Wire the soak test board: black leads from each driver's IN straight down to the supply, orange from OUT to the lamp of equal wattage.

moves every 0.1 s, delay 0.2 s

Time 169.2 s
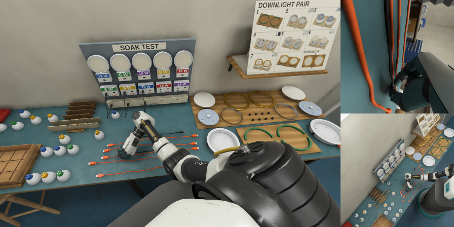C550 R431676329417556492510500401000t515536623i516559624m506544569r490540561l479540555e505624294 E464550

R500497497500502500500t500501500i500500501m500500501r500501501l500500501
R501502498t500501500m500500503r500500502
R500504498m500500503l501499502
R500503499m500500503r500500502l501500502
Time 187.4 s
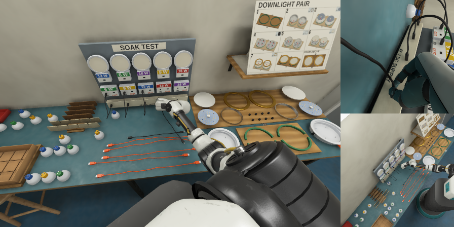C550 R482666410491556582401500489000t517539623i516555624m506544569r490540561l479540555e538624301 E464550

R500497509
R500497511t502527487i505474487m500500497r500501498l500501498
R499496513
R499496515
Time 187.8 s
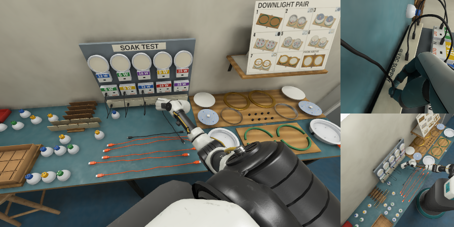C550 R482667411491557582401500489000t517540623i517555624m507544566r490540559l479540553e537624303 E464550

R499496517t502528487m500501498r499501499l500501499
hold
hold
R500495512502501499500t501527487r500501499
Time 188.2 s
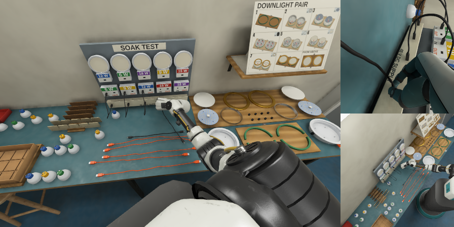C550 R482667413490558581401500488000t518539623i517554624m507545563r490541557l478541551e536623305 E464550

R500496507501501500500t500519492i503482492m500500502r500500501l500499501
R499497504500500500500t498502498i500498498m500499503r500500504l501497503
R499498502t498490501i499509501m500499509r500499508l501498507
Rt497489501i498511501m500499506r500499507
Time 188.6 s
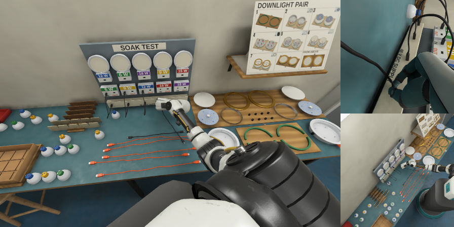C550 R482667411491558581401500488000t517539623i516555624m507545564r490541557l478541552e537623304 E464550

R499497502t497488502i498511502l500500504
R499496503501501500500t498494501i499505501m500500502r500500502
R499495503502501500500t500499500i500501500l500500501
R499495502502501500500i500499500m499500502r500500501
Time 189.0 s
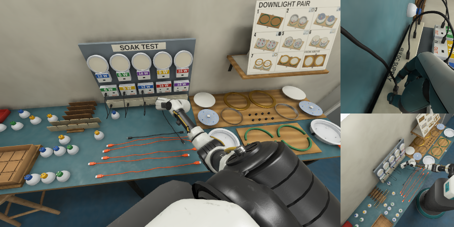C550 R483667411491558581401501488012t515528625i515566626m507544571r490540565l479539558e537623302 E464550

R500497500m499500502
Rt500501500i500499500
hold
Rm500500501
hold
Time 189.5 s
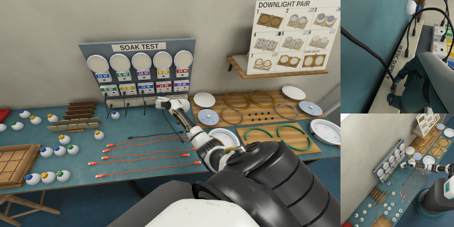C550 R482666413492556582401501489011t515528624i515566626m506544574r490540566l478539559e536623303 E464550

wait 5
R500498498
R500498497
R500498496500500501500
R500498497
R500498498
hold
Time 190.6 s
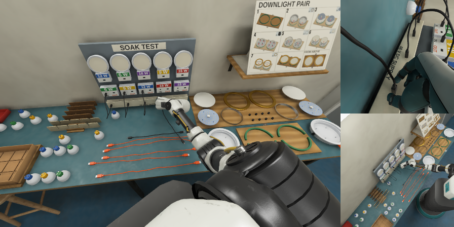C550 R483666412491556582401500489011t515528624i515566626m506543574r490540566l478539559e537623302 E464550

hold
Rt500505500i500494500
hold
Rt500505500i501494500
Rt500505500i501493500
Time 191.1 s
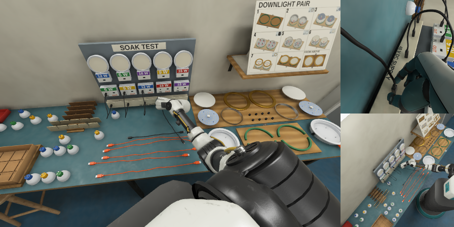C550 R483666412491556582401500489007t515531625i515563626m506543574r490540566l478539559e537623302 E464550

Rt500505500i501494500
Rt500501499i500497499
Rt501509497i502491496m500500499r500500499
Rt502516494i503484493m500500497r500500497l501500497
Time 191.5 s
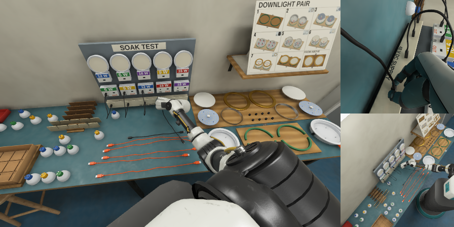C550 R483666412491556582401500489002t515534625i516558627m506544574r490540566l478539559e537623302 E464550

Rt502521492i503481492
Rm500500497r500500497
R500498498m500500497r500500497l501501498
Ri504481492m500500497l501501498
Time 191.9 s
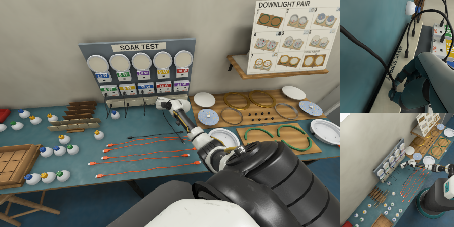C550 R483666412491556582401500489000t515535624i516557625m506544572r490540563l479539557e537623302 E464550

Rm500500497r500500497l500500498
Rm500500497l500500498
Rt504518493i496481491m500500497r500501497l500500498
hold
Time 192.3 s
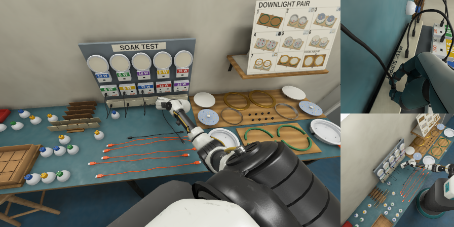C550 R483666412491556582401500490000t514537623i525555626m506544568r490540560l479540554e537623302 E464550

Rt507517494i494481491m500500497r500501498l500501498
hold
Rt509517494m500501498r500501498
Rt510519493i501482492l500501499
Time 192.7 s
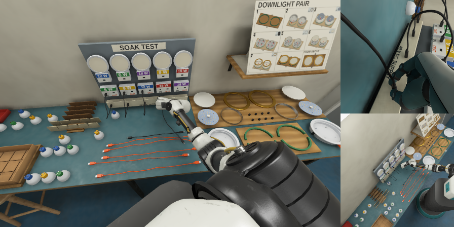C550 R483666411491556582401500490000t512537623i521556626m506544564r490541557l479541552e537623302 E464550

hold
Rt507521492i503483493r499501499
hold
R501497501t506530486i506474487r500501500l500500501
